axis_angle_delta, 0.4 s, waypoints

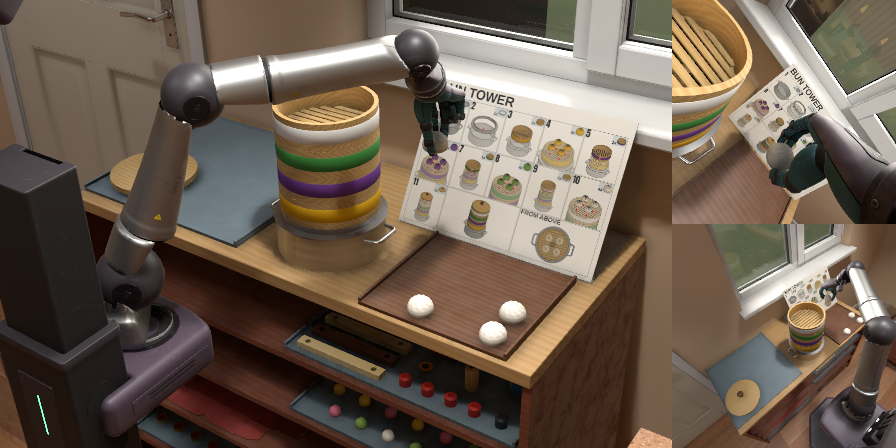R 532 -311 266, 3 -9 -100, 96 29 1, 37, tips 15 20 125, 24 72 125, 7 72 125, -10 42 59, -22 41 54. Base. Camera -808 -1115 1045, 68 52 -52, 59 -81 -5

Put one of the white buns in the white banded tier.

position: 0.2 9.8 6.8; rotation: 0.03 0.03 1.00 17.1; gripper: 2.2; thumb: 0.0 0.6 -0.1; index: 0.0 -0.5 0.0; middle: -0.1 -0.3 -0.1; ring: 0.0 0.0 0.0; little: 0.1 -0.1 0.1
base: 0.0 0.0 0.0
